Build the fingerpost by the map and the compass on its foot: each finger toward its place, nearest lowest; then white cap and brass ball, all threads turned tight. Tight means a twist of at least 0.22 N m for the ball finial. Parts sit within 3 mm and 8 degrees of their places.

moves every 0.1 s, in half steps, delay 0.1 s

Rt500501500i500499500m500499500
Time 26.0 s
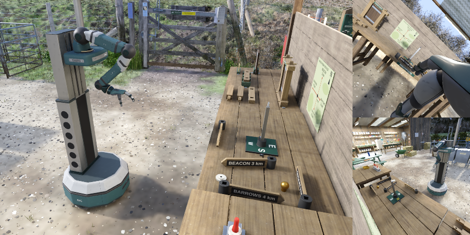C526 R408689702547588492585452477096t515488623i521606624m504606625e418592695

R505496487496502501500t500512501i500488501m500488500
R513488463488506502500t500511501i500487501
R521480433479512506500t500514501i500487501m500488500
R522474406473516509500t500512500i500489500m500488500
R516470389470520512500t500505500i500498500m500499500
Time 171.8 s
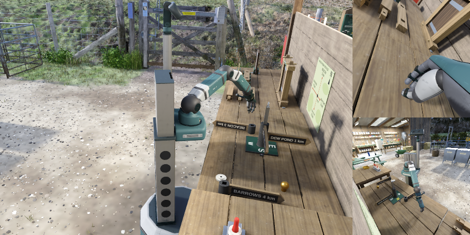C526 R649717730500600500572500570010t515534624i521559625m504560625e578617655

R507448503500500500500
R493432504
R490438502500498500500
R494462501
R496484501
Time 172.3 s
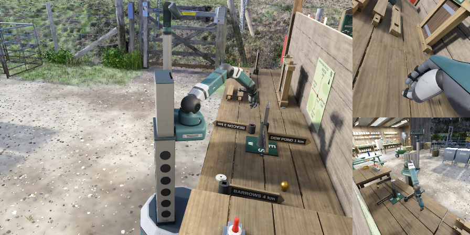C526 R652705730500600500572500569010t515534624i521559625m504560625e577613653

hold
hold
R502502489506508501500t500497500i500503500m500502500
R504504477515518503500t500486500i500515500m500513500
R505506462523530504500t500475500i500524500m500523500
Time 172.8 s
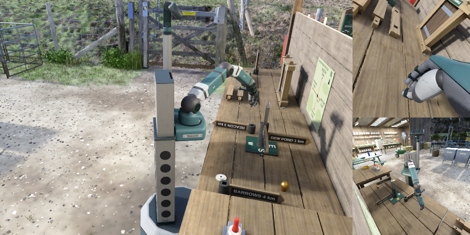C526 R651703730500600501574499568011t515534624i521560625m504560625e576611652

R505508456529536504500i500521500
R504508450532538506500m500513500
R504508448534540507500
R505506446536540507500
R503504444538538507500
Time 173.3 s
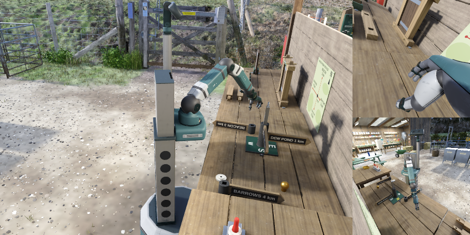C526 R652705719500596528591489540059t515510624i521584625m504583625e576603646

R501502443538536507500
R501500443538534507500
R498500441540534506500
R496498442542534506500
R494496440542532508500
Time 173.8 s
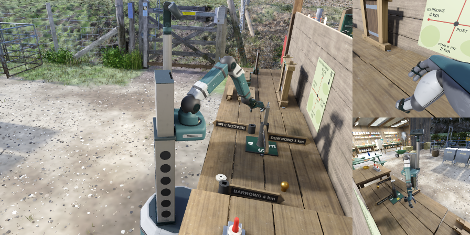C526 R653705706509581558599486503060t515509624i521584625m504584625e576598640

R494496440542530508500
R493496444540526506500
R492496451536522505500
R492496459527518503500
R494498469521512502500
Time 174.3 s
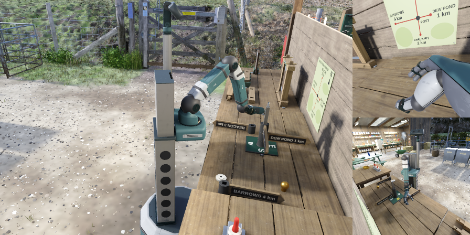C526 R651702692523556579597496474060t515509624i521584625m504584625e579597636

R497500484511506502500
R499500496
R500500500500500500500
hold
hold
R489488496489496498500t500507500i500494500m500494500
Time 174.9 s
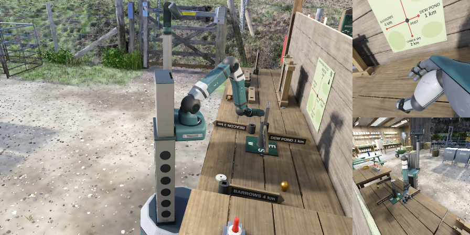C526 R650702688527549583595500469060t515509624i521584625m504584625e580598635

R476474493477490496500t500513500i500488500m500488500
R465460487464482495500t500513500i500488500m500488500
R456456484456478495500t500511500i500488500m500487500
R451460481452474495500t500510500i500488500m500487500
R449470478450472496500t500510500i500488500m500489500
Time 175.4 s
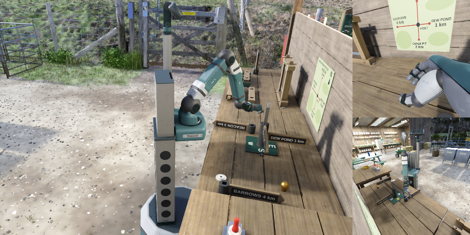C526 R642695685519569570598490483031t515523625i521570625m504569626e571587631

R446486476451470498500t500510500i500494500m500494500
R445500472453468497500t500504500i500496500m500497500
R445512470454466497500t500504500
R447520470456464496500t500503499i500496499m501498499
R447528468457464498500t500502500i500499500m500499500
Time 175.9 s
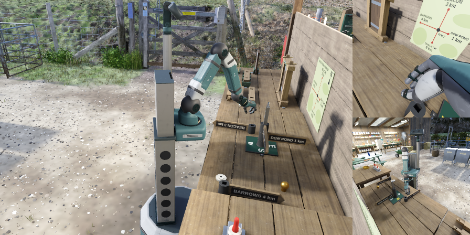C526 R628695676507592538598486517012t515533625i521560626m504560626e559576624

R446532466459464500500
R451528467463464499500
R455524468467468500500
R464518475474474501500
R474512481482480502500
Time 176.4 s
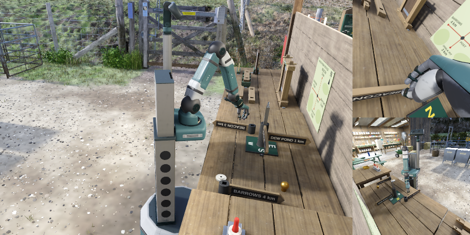C526 R615702666501600507587496549010t515534625i521559626m504559626e556574623

R486506491490488500500
hold
hold
hold
B496500504
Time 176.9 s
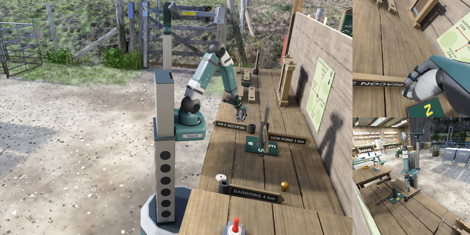C526 R612703664500600500583500555010t515534625i521559626m504559626e555573622

B483500514
B468499526
B458499533
R496498501 B459499532
B470499524
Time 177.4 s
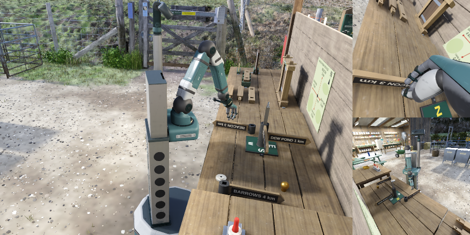C526 R593703671500600500579500561010t515534625i521559626m504559626e542573624

R502502500 B487500511
R506502499
hold
hold
hold
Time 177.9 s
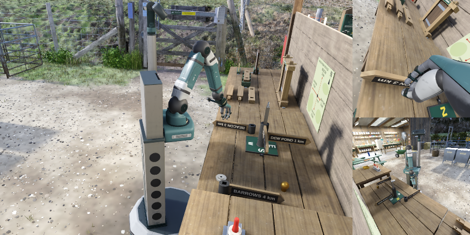C526 R586703672500600500577500563010t515534625i521559626m504559626e534573624

hold
R502504498
R498520488500502500500
R498540482500504500500
R500560488
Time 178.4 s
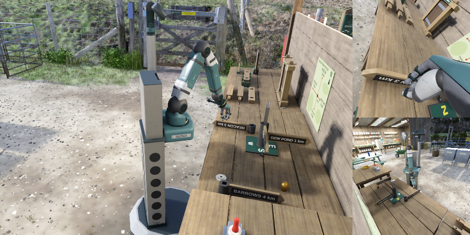C526 R586706671500600500578500563010t515534625i521559626m504559626e535574625

R503566504500500500500
R507546525500496500500
R511520545500494500500
R515502554500492500500
R515500556500492500500
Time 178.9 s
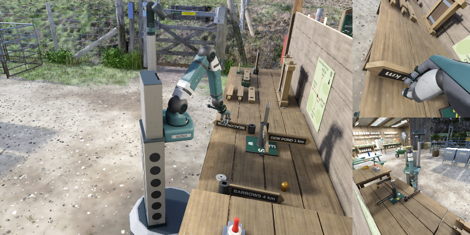C526 R587717676500600500576500565010t515534625i521559626m504559626e543582633

R520498559500492500500
R522498561500494500500
R529500562500494500500
R535500560
R538500558
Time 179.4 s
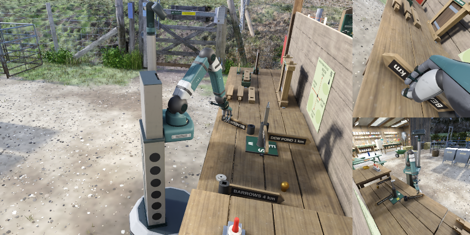C526 R594717692500600499572501569010t515534625i521559626m504559626e545586639

R542500555502498500500
R547500552
R551500549500500500500
R556500544500502500500
R559500539
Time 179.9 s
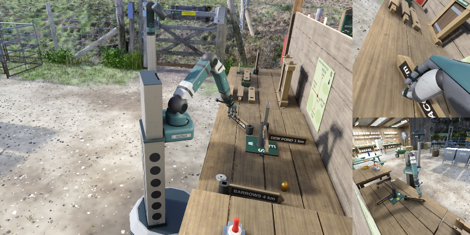C526 R606717705499600499572501570010t515534625i521559626m504559626e549594644

R562500533502504500500
R563498528502504500500
R566498525502504500500
R567500521500504498500
R566500513500506500500
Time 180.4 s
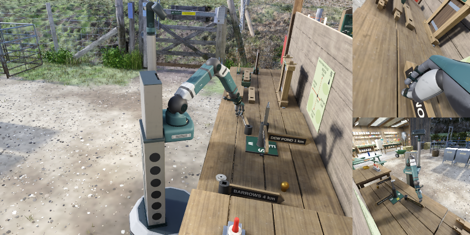C526 R623717713499600500574501567010t515534625i521559626m504559626e555603647

R565500507500506500500
R562500504502506498500
R557500501502506498500
R553500498500506500500
R550500496500506500500
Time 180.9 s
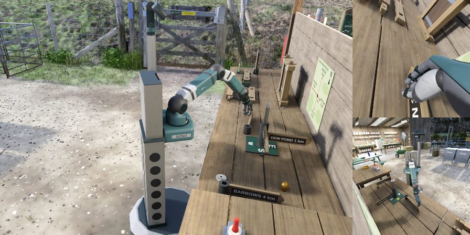C526 R639717715500600500578500563010t515534625i521559626m504559626e562613648

R548500494
R542492494502504498500
R522466498
R500440502500500500500
R489434504
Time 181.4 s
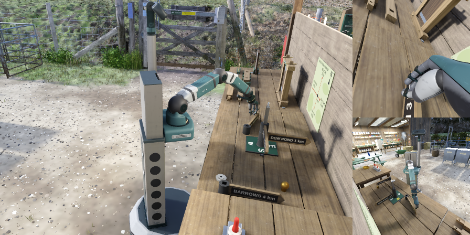C526 R648712714500600500580500561010t515534625i521559626m504559626e566619647

R491446504500498500500
R495468503
hold
hold
hold
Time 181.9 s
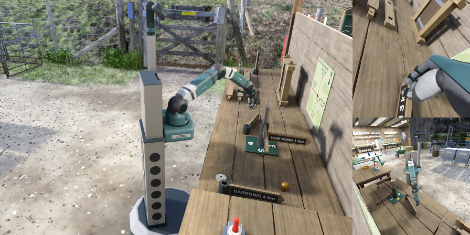C526 R646703715500600500579500561010t515534625i521559626m504559626e563612645

R498502488506510501500t500489500i500511500m500511500
R495504475515518501500t500477500i500522500m500523500
R492506461523528502500t500477500m501520500
R489508453529534502500i500516499m501515499
R487508447533538502500m500507499
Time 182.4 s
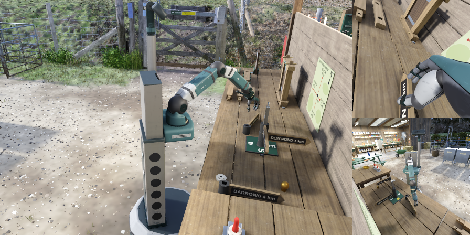C526 R645704710500599512587494548050t515514625i521579626m504579626e562607643

R487508444535540503500i500504500
R484506442537538503500
R482504442537538503500
R480502443540536504500
R480500441540534504500
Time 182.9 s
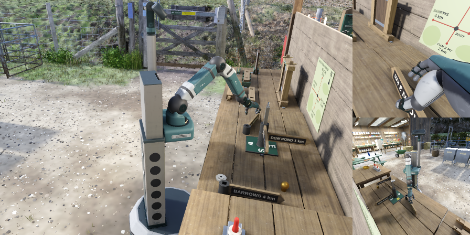C526 R641705696508590543598486512060t515509625i521585625m504584625e560598636

R478500441540534504500
R478498439542532504500
R476498440541530502500
R472496440543530502500
R473494444539526502500
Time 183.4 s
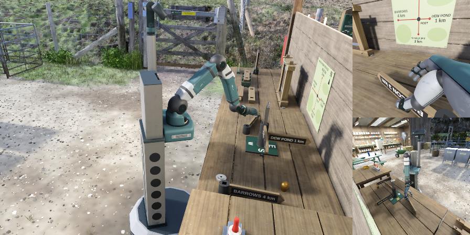C526 R635704682522569569597490478060t515509625i521585626m504584625e560595631

R474496452535522503500
R480496461529516502500
R484498471521512502500
R491498485512506500500
hold
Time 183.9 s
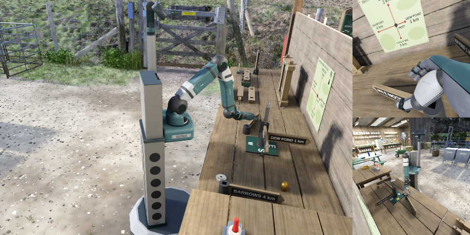C526 R630702672534549580592500461060t515509625i521585626m504584625e561595628

R502500500500500500500
hold
R500500500
R501498504498498500500t500493500i500506500m500506501
R503492516490494500500t500489500i500510500m500510501
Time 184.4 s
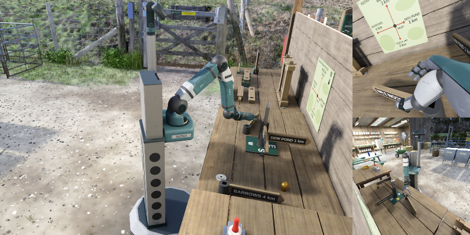C526 R630702672534549580592500461060t515509625i521585626m504585625e562595628

R507482533480488500500m500509500
R508470551469478498500
R509462565461472498500
R508458572456468496500
R505456575456466496500
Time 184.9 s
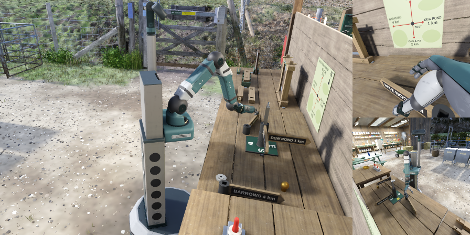C526 R631696683522567571597492478081t515498625i521595626m504594625e556589628

R500454573458464496500
R498452572458462494500
R496452570460462494500
R494450571460462496500
R489448569462460495500
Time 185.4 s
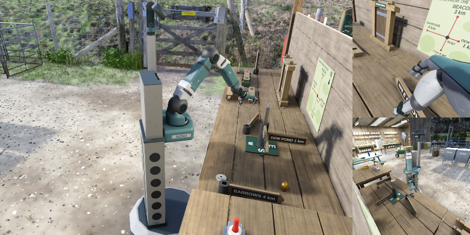C526 R631685701506589545598486516081t515498625i521595626m504594625e548584631

R487448568464460495500
R487448568464458493500
R487448566466458495500
R484448560468460494500
R484454552473464495500
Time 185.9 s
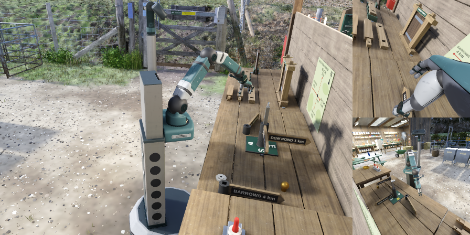C526 R628672717499599514584493554081t515498625i521595626m504594625e546586636

R486462542479472496500
R490474531485480499500
R493486516494490499500
R497496505
hold
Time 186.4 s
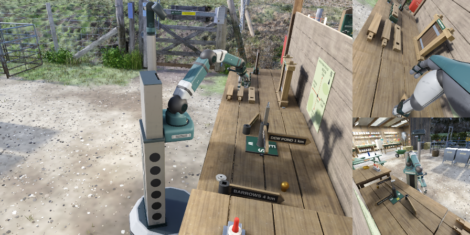C526 R625664724500600500572500570081t515498625i521595626m504594625e546590642

R500500500500500500500
hold
R498500502 B500500499
B500500495
R500500500 B500500486
B500500476
R502500498 B500500466
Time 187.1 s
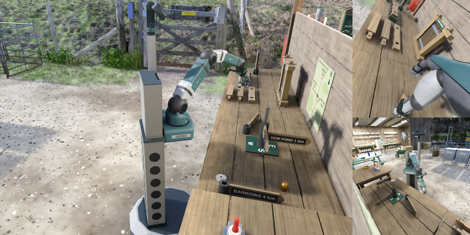C526 R627664722500600500573500569081t515498625i521595626m504594625e547590641

R502500498 B500500458
B500500449
B500500442
R500500498 B500500435
B500500429
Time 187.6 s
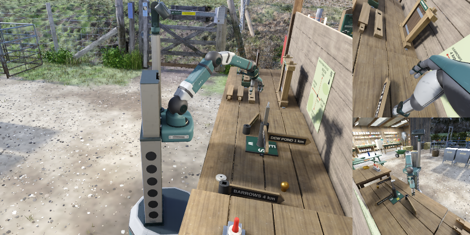C526 R646664698500600500583500556081t515498625i521595626m504594625e554590630

R502498498 B500500424
B500500420
B500500417
B500500415
R500500498 B500500415
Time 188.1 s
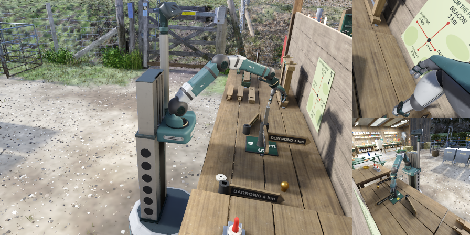C526 R668664650500600500595500531081t515498625i521595626m504594625e561590611

B501500417
B501500418
R500500500 B500500420
B500500425
B500500432
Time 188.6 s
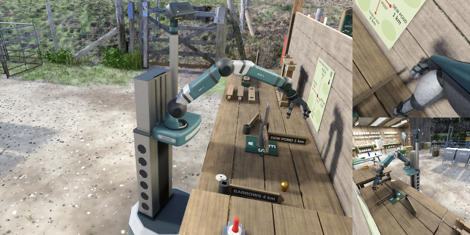C526 R677664593500600500600500501081t515498625i521595626m504594625e562590588

B500500437
R500500500 B500500444
B500500452
B500500461
R500500502 B500500470
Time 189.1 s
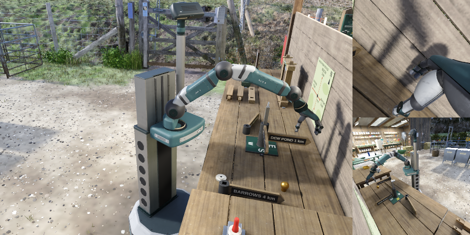C526 R672664552500600500598500479081t515498625i521595626m504594625e559590572

B500500479
B500500490
R500500502 B499500495
B494500492
B486500483
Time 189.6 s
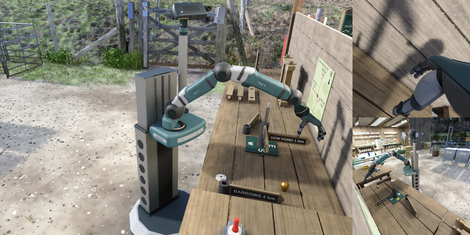C526 R668664540500600500596500473081t515498625i521595626m504594625e557590567

B479501473
R496496499 B472501464
B466502457
B460502450
R498498500 B455502443
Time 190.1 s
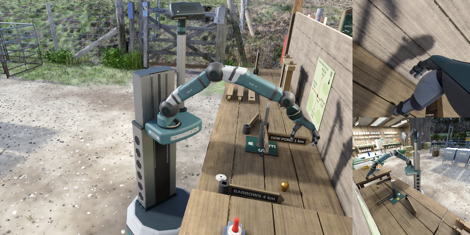C526 R654665529500600500593500463081t515498625i521595626m504594625e546590569

B450503436
B446504428
R498498498 B442504424
B439504423
B437505419
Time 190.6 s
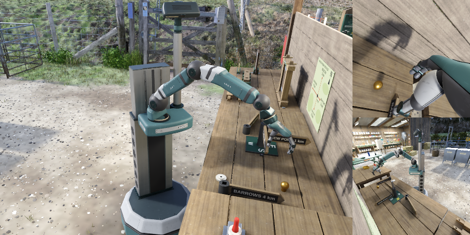C526 R617664512500600500581500441081t515498625i521595626m504594625e522590577

B436505415
B436506416
B436505417
B436505418
B437505420
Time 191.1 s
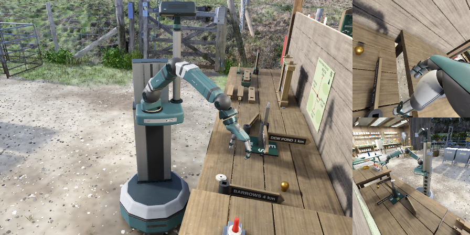C526 R567664504500600500559500419081t515498625i521595626m504594625e496590594

R498500500 B440505422
B443505427
B447504432
R500500500 B452504438
B457503444
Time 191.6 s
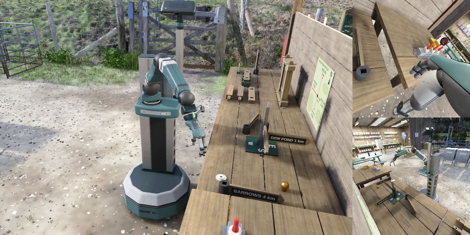C526 R521664511500600500535500406081t515498625i521595626m504594625e478590617

R500502498 B462503452
R502500500 B468502462
R502500500 B475502470
B482501480
R500502498 B488501487
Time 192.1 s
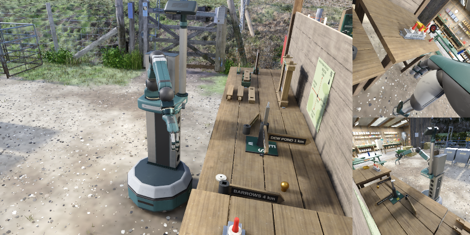C526 R495664522500600500518500402081t515498625i521595626m504594625e471590633

R502500500 B494501496
B494501506
B485501519
B473500535
R505496505 B462499555
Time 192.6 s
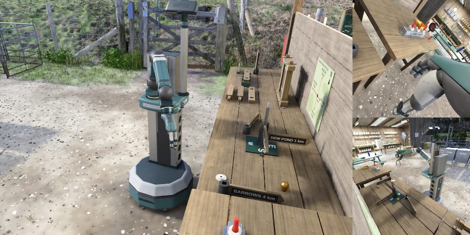C526 R496665526500600501517501401081t515498625i521595626m504594625e472590639

R507498505 B453498570
B446496578
B442495585
R501496504498498500500 B441495585
B441495581
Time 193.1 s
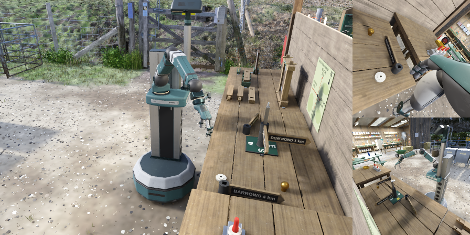C526 R544664561500600500538500408081t515498625i521595626m504594625e496590665

R498500500500500500500 B445495576
R500500500 B451495568
B459496555
R497502496 B469497539
R497500496 B481498524
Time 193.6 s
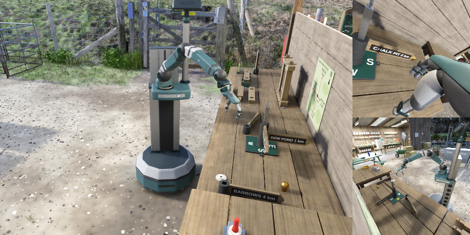C526 R587664611500600500561500420081t515498625i521595626m504594625e514590700

R499500496
R499502494
hold
hold
R501498504
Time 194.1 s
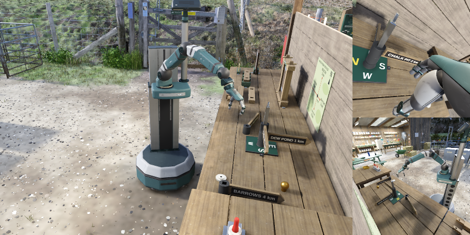C526 R592665620500600500564500423081t515498625i521595626m504594625e516590706

hold
hold
hold
R518512517500496500500 B500500500
R538528537500492500500
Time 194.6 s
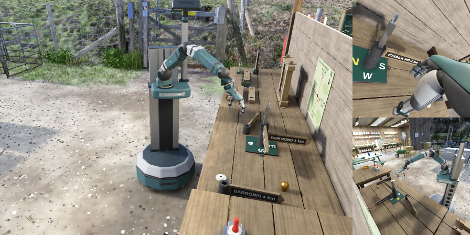C526 R592664620500600500564500423081t515498625i521595626m504594625e516590706

R557544558500488500500
R567552570500484500500
R571558582500482500500
R573560589500482500500
R572560594500482500500
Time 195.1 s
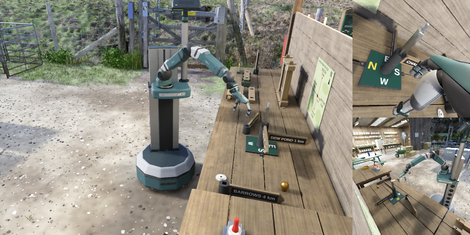C526 R606676635500600500572500431081t515498625i521595626m504594625e523592709

R570558594500482498500
R561556590500484500500
R551548582500484500500
R540538565500488500500
R528528549500492498500
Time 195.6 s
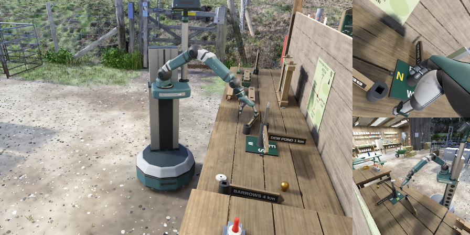C526 R622690657500600500582500443081t515498625i521595626m504594625e533597715

R516516527
hold
R500498502500500500500
R500498502
hold
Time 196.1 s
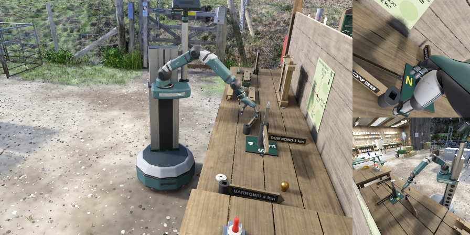C526 R626694664500600500584500446081t515498625i521595626m504594625e535598717

hold
R500520498
R500540498
R500560500
R498568500
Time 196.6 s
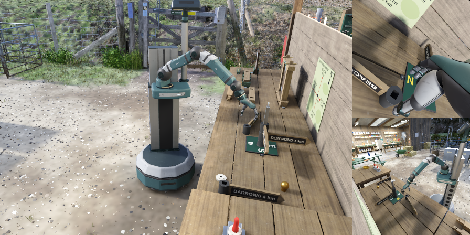C526 R626698664500600500584500446081t515498625i521595626m504594625e536600716

R498568500
R500560500
R500548500500500500500
R498536500
R500520500
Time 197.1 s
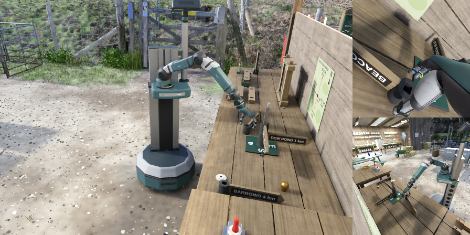C526 R626714664500600500584500446081t515498625i521595626m504594625e540608714

hold
hold
hold
hold
Rt500503500i500496500m500495500
hold
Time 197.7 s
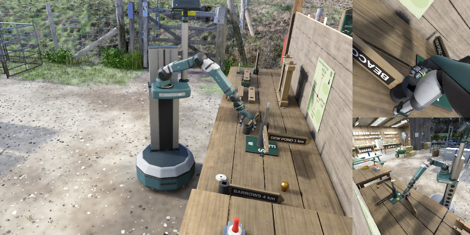C526 R626717664500600500584500446081t515498625i521595626m504594625e541610713

Rt500503500i500496500m500495500
Rt500503500i500496500m500495500
Rt500503500i500495500m500495500
Rt500503500m500495500
Rt500503500i500495500m500495500
